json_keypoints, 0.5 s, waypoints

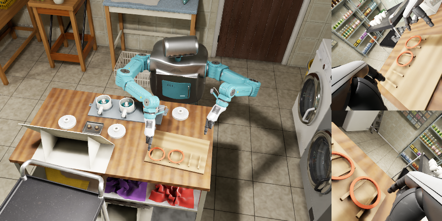R 736 -74 79, 0 0 -100, 100 0 0, 65, tips 15 -7 124, 15 101 125, 6 44 74. L 639 240 151, 0 0 -100, -90 43 0, 71, tips 15 12 123, 15 -104 124, 6 -44 74. Base. Camera 1784 138 1418, -69 -9 -72, -15 99 2
{"right": {"points": [736.8, -73.7, 198.8, 694.0, -74.1, 79.0, 778.6, -73.9, 78.6], "thumb": [15.3, -7.2, 124.4], "index": [15.0, 100.9, 125.1], "middle": [6.2, 43.7, 74.2]}, "left": {"points": [638.8, 240.2, 271.4, 597.8, 259.2, 151.3, 679.6, 220.2, 151.4], "thumb": [14.8, 11.6, 123.1], "index": [15.4, -104.4, 124.2], "middle": [6.0, -43.6, 73.9]}, "base": [0.0, 0.0, 0.000]}

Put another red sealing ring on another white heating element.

{"right": {"points": [776.4, -35.0, 172.5, 730.5, -35.4, 52.5, 822.1, -35.2, 52.4], "thumb": [15.4, -11.5, 123.3], "index": [15.1, 105.8, 123.8], "middle": [6.2, 43.6, 73.5]}, "left": {"points": [638.8, 240.2, 271.4, 597.7, 259.3, 151.3, 679.7, 220.1, 151.4], "thumb": [14.9, 11.9, 123.5], "index": [15.4, -105.6, 124.1], "middle": [6.0, -43.0, 74.1]}, "base": [0.0, 0.1, 0.000]}
